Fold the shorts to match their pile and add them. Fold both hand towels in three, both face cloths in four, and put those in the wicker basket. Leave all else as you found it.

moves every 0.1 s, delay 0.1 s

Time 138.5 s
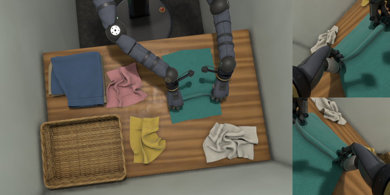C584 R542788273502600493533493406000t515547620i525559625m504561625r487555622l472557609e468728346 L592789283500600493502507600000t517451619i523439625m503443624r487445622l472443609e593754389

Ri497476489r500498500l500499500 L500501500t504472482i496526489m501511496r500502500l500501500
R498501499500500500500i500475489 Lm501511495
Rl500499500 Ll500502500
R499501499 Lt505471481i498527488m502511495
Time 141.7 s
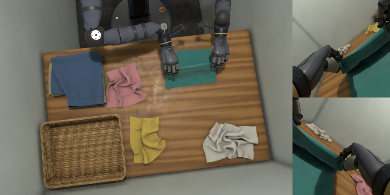C584 R537769312516582445523442422000t513548620i521560626m504561626r487554622l472555609e445728341 L587770322499582442501558582000t516450620i522439626m503443625r487448622l472447609e605769442

R497516518494501498500e505515505 L500514517493499500500t505471481r500501500
R497515516494500498500t508529482 L500516516493499500500
R497514513495500499500 L500514512495500500500
R498511508496500499500 L501510508496500499500m502513494
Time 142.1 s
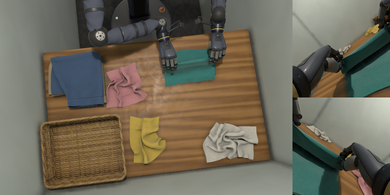C584 R536775320519576438521435427000t513548619i521560626m503561626r487554622l472555609e447734343 L587776329498576435501565576000t516450620i522439626m503443625r487449622l472447609e600772454

R499506504m501484493 L502505504
hold
Rl500499500
Rr500499500
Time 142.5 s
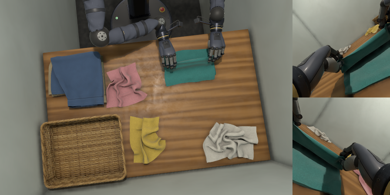C584 R536778321519574436521433429000t513548620i521560626m503561626r487554622l472555609e448737344 L587778330499574433501567574000t516450620i522439626m503443625r487449622l472447609e598773458

hold
hold
R499501501 L501501502
R498502504499501500500 L500502504499500500500
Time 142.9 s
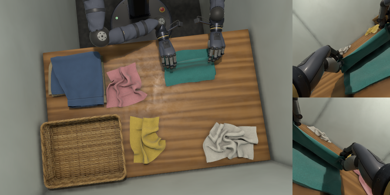C584 R536778321519574436521433429000t513548620i521560626m503561626r487554622l472554609e448737344 L587778330499575433501567575000t516450620i522439626m503443625r487449622l472447609e598773458

R498504508 L500503507
R498506510498500500500 L500505509498499500500
R498506510 L500506510
R497506511499500499500 L500506510498500500500
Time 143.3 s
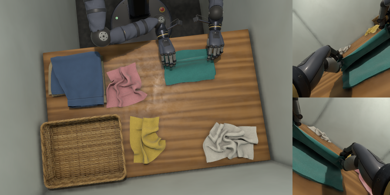C584 R536780325519573434521432430000t513548620i521560626m503561626r487554622l472554609e449739345 L586780333499573432501568573000t516450620i522439626m503443625r487449622l472447609e596773461

R498506511499500499500 L500505510
R498507511498500500500 L500506510498500500500
R498507511498501500500e501513506 L500506510
R498506511e499515507 L500506510
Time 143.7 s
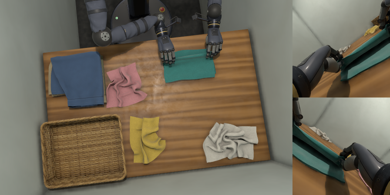C584 R535783329519572433521430431000t513548620i521560626m503561626r487554622l472554609e450742346 L586783337498572430501570572000t516450620i522439626m503443625r487449622l472447609e594772467

R498504509499500499500e498514507 L500504508499499499500
R499503506e497512506 L500503506498500499500
R499502503t506519490i499480492m502488495r500502499l500503500e497510505 L501501503499500500500t503481489i498522491m501508496r500497500l500497501
R499499502t504500500i500492497m501495497r500505499l500507500e497508504 L501499502t500500499i499511496m501502498r500493500l500494501
